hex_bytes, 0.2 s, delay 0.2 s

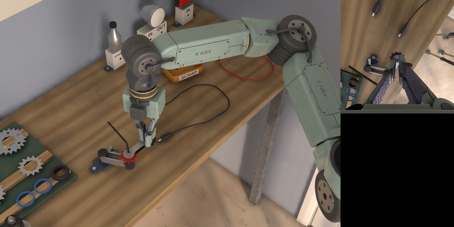R -59 841 727, 0 100 0, 95 0 -33, 6. Camera 940, 0 72 69, 100 0 0

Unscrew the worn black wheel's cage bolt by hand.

80B8297FF7FF80627BFFB
